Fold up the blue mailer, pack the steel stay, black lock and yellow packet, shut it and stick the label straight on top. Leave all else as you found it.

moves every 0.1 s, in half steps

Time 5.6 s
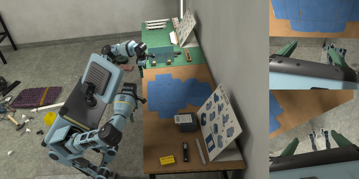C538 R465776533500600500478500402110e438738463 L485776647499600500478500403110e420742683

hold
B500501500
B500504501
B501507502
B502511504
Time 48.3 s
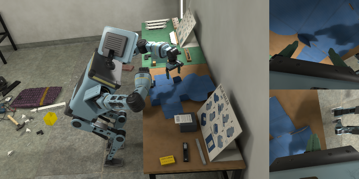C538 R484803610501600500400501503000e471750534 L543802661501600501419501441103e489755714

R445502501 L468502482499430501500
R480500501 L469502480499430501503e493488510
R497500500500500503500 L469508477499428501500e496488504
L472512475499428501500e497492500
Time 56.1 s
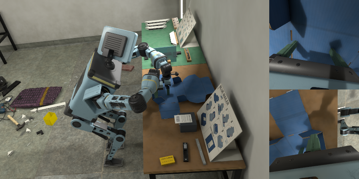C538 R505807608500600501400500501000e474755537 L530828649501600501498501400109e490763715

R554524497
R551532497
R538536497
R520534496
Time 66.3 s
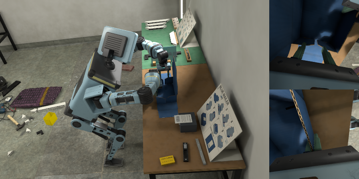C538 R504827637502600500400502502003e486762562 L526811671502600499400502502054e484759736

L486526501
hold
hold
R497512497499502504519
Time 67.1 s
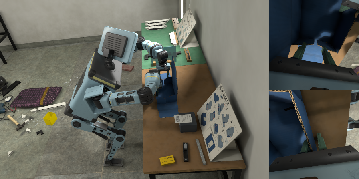C538 R503826636500600500400500500022e486762562 L525811671500600499400500502054e484760737

R502420474
R501402463
R502410453500496500492
R512432433500478500500
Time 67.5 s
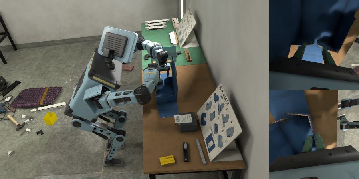C538 R503809629501600500400501499015e482754554 L525811671500600499400500502054e484760737

R520456415499456501491e470490432
R525478404499442501500e468504428
R528490401500434500495e468514431
R532498402500428500500
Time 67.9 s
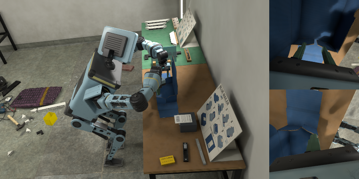C538 R509802607500600501411501454000e476755539 L525811671500600499400500502054e484760737

R535500402499426501500
R535506405499426501500
R535512408499426499500
R528530412499428499500
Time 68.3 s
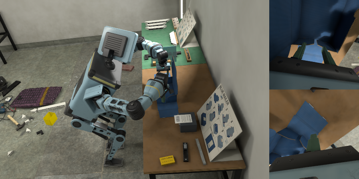C538 R516804586500600500448501415000e469760528 L525811671500600499400500502054e484760737

R524548414500430500500e471526460
R519562417499432501500
R515568424499438499500
R510574450499456499500
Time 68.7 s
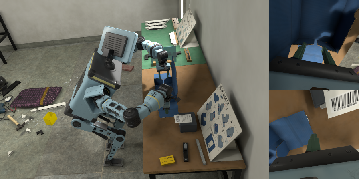C538 R520817570500600500492500400000e463767519 L525811671500600499400500502054e484759737

R506572476500476500500
R504562493499488501500
R501548499
R500526503
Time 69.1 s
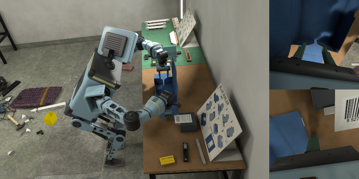C538 R520828568500600500500500400000e462773518 L525811671500600499400500502054e484759737

hold
hold
R505504513500500500500
R507500522
R507494522
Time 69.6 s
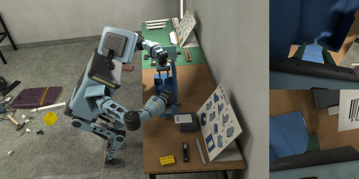C538 R521828570500600500500500400000e463773519 L525811670500600499400500502054e484759737

R503488511
R503478506
R502472507
R502464513
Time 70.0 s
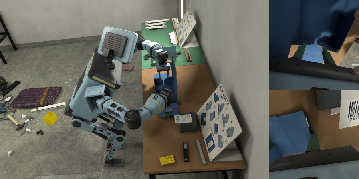C538 R521824571500600499500499400000e464772520 L525811670500600499400500502054e484759737

R502460515
R501458523e508478510
R501460528503498500500e509478511
R502462534e512478516 Le501506501
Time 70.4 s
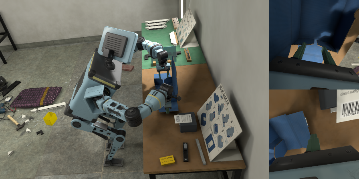C538 R521816574500600499500499400000e466768522 L525811670500600499400500502054e484760737

R502464537
R502470540
R500484538
R502500540
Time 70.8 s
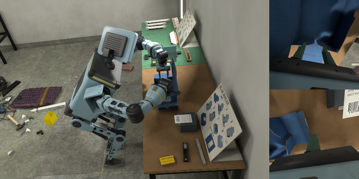C538 R521810581500600500501500400000e469764526 L525811670500600499400500502054e484759737

R502518540
R502532540
R500534535
R500504533
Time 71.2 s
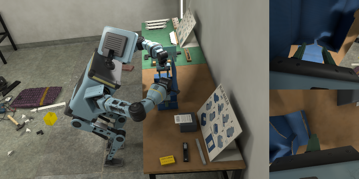C538 R521814589500600500501500400000e472766530 L525811670500600499400500502054e484759737

R502474534
R502460542
R503462551
R503468559
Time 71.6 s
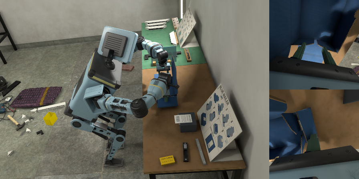C538 R521808597500600500501500400000e476763536 L525811671500600499400500502055e484759737

R503474562500500500525e522476544
R503486556
R502498545500500500540
R502510534500500500531
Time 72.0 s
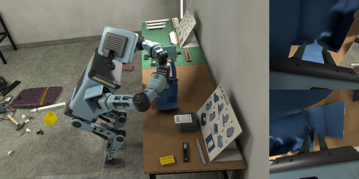C538 R521804609500600500501500400033e480760545 L525811670500600499400500502054e484759736

R501516525500500500533
R501518514
R502520507501500496500
R509532508500500482500
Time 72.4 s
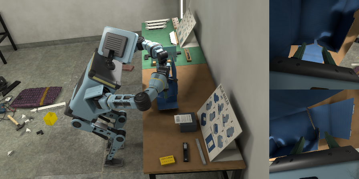C538 R521808613501600500501500400066e481761547 L525811670500600499400500502054e484759737

R515546513500500467492
R518550513498500460500
R519548512499500459490
R517544508501500457500
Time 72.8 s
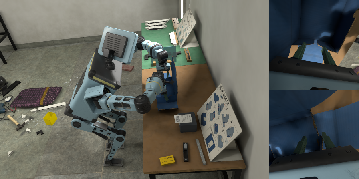C538 R524818615528596500500499400048e481765544 L525811670500600499400500502054e484759737

R513536504501500460500
R508520494500500476500
R504508487500500492478
R502502486
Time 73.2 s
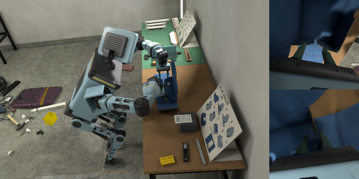C538 R526823614546589500500500400035e479768541 L525811670500600499400500502054e484759737

R501502490500500500466
R501500496
R501502499
hold
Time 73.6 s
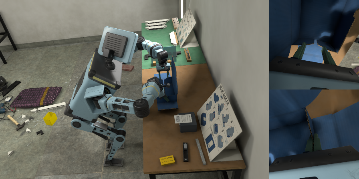C538 R526823613546589500500500400003e478768539 L525811670500600499400500502054e484759737

R501502499499500501500
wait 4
R501502501
R504502501
hold
hold
hold
R504500504499500501527
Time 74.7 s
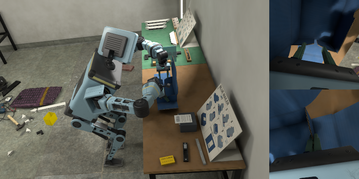C538 R526823613546589501501500400003e478768539 L525811670500600499400500502054e484759737

R503496506499500504500
R485488505500500524500
R465480503499500545500e505478515
R455474502500500554500
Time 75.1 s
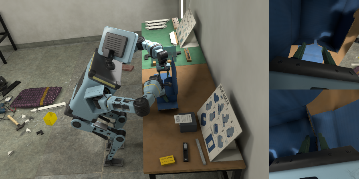C538 R523820613530595500501500400030e479766541 L525811670500600499400500502054e484759737

R455474505500500554500
R470484521501500541500
R488496540501500523500
R497502551499500510500
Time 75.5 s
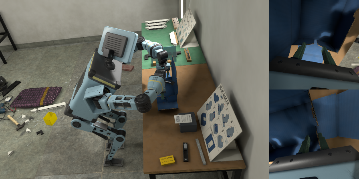C538 R516816617502600500501500400030e482764548 L525811670500600499400500502054e484759737

R499500545
R503484503
R506468454
R512450430e475474450
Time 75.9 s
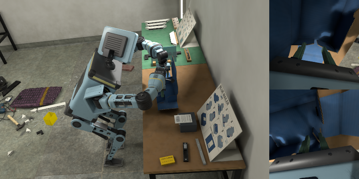C538 R516813618500600500501500400030e483763549 L525811670500600499400500502054e484759737

R516442428501500501491
R517456421
R514480410500500500478
R514494404
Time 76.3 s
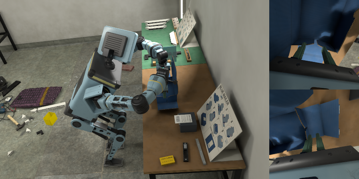C538 R519804601500600500501500400007e476760538 L525811670500600499400500502054e484759737

R513500402
R512506400e463508445
R511516407e464506451
R508544434
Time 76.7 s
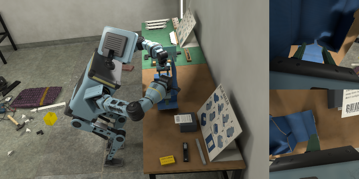C538 R522805580500600501501501400000e468762526 L525811670500600499400500502054e484759737

R505570462
R503574484
R501560496
R501536501
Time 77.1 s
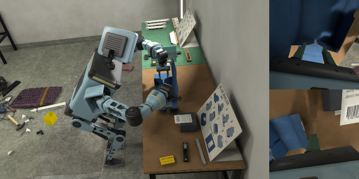C538 R522819575500600500501500400000e466769522 L525811670500600499400500502054e484759737

hold
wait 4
R501500501
hold
hold
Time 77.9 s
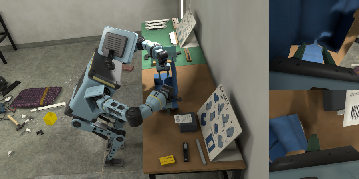C538 R522820575500600500501500400000e466769522 L525811670500600499400500502054e484759737

R502500521
R502500542
R501502552
R501510555
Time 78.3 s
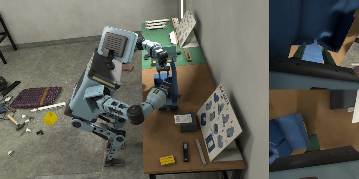C538 R523818582501600500501500400000e469768526 L525811670500600499400500502054e484759736

R501518555
R501522550
R500508538e517492523
R502468531
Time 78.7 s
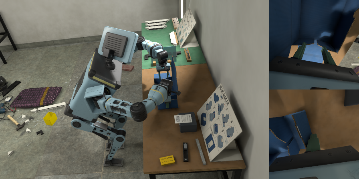C538 R522819591500600500501500400000e474768531 L525811670500600499400500502054e484759737

R502454534
R502458540500500500520
R501462541
R502468537
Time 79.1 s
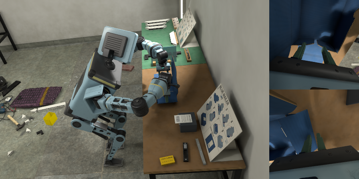C538 R522809599500600500501500400020e476763537 L525811670500600499400500502054e484759737

R503484524
hold
hold
hold
R501498517500500500524
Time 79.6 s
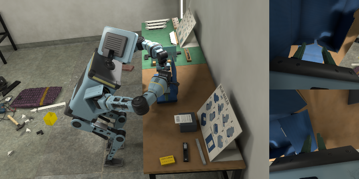C538 R522808601500600500501500400020e477762539 L525811670500600499400500502054e484759737

R500494533500500500540
R501498541500500500538
R501506541500500500525
R500512538
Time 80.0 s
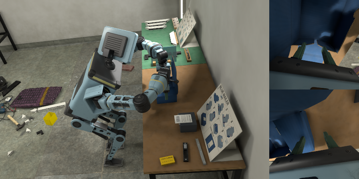C538 R522807608500600500501500400065e480761544 L525811670500600499400500502054e484759737

R503516532500500497500
R510528528501500484500
R515542522500500467493e498508493
R519550515499500459500e494508483
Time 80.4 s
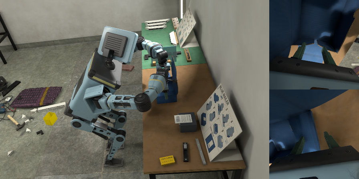C538 R523812614512599500501500400065e481763546 L525811670500600499400500502054e484759737

R519550512499500459483
R517548505499500459500
R516540501499500459500
R510524492499500475500
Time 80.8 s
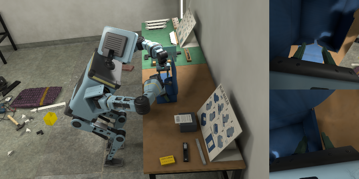C538 R526821616539592501501500400048e480766543 L525811670500600499400500502054e484759737

R503510484500500492478
R503504484
R504500487500500500465
R504500487
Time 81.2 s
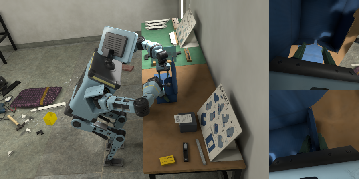C538 R527822614546589502502502400024e479767540 L525811670500600498400500502054e484759737

hold
R501504496
R501504501496500502500
hold
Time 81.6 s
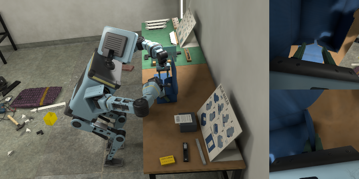C538 R527822613546589501501501400009e478767539 L525811670500600499400500502054e484759737

hold
R504504493486500501511
R506504484477500501500
R506504487482500502500
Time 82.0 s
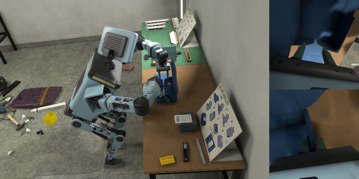C538 R527823612546589496502494400020e479766542 L525811670500600499400500502054e484759737

R504504493
R503512494497502500500
R503520494
R503526494
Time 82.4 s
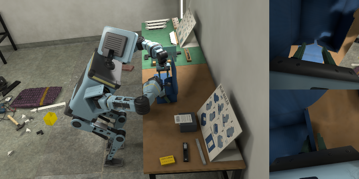C538 R527824611546588492502490401021e480766543 L525811670500600498400500502054e484759737

R503526494
R503530494
R503534494
R504532493
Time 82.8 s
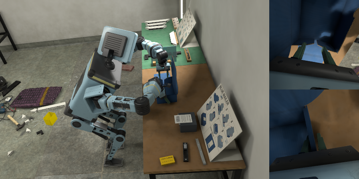C538 R527826611545589492502490401021e480767543 L525811670501600498400501502054e484759737

R503528494499500499504 L500522503
R504514501510500498500 L500506503
R505500510520500499500 L500488503
R505498510515500495500 L499474501
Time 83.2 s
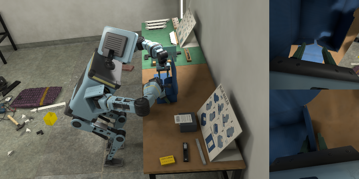C538 R527825612544590498502497400025e479768541 L525810671499600499400499502056e484759736

R503502506507500495500 L500466500
R502504504 L500480500
L503494500
hold
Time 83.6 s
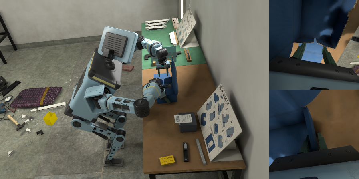C538 R528825613545589501501500400025e479769540 L525806671500600499400500502056e483757736

hold
L497496524500468500460
L491490549500438500460e478488542
L486490563500426500460e470486554
